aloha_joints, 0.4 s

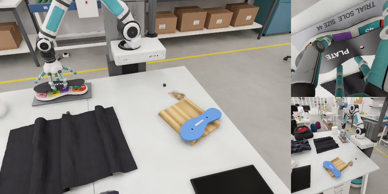R joints 81 28 116 0 36 -93, 135 -466 99, 0 0 -100, 98 21 0, 81, tips 0 -44 156, 110 -36 131, 29 41 153, -30 42 154, -117 -38 124. Torso joints 715. Base. Camera 1130 -211 765, -72 22 -66, 28 96 2
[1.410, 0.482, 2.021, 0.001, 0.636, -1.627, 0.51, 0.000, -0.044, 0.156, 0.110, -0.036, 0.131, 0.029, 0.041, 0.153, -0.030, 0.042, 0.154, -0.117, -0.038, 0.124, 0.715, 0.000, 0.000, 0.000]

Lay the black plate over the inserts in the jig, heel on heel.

[1.411, 0.504, 2.021, 0.000, 0.615, -1.621, 0.41, 0.000, -0.032, 0.154, 0.111, -0.036, 0.129, 0.028, 0.034, 0.152, -0.029, 0.034, 0.153, -0.118, -0.038, 0.124, 0.715, 0.000, 0.000, 0.000]
